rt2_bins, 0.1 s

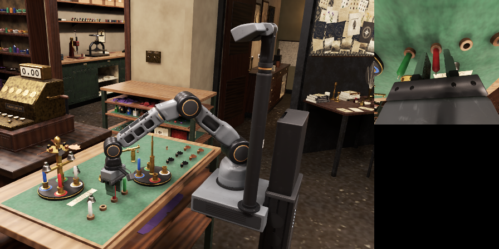R 454 360 65, 0 0 -100, -1 100 0, 31. Base. Camera -301 1276 731, 41 -86 -30, -90 -44 4

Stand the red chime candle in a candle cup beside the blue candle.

0 128 128 127 128 128 128 230 128 128 128
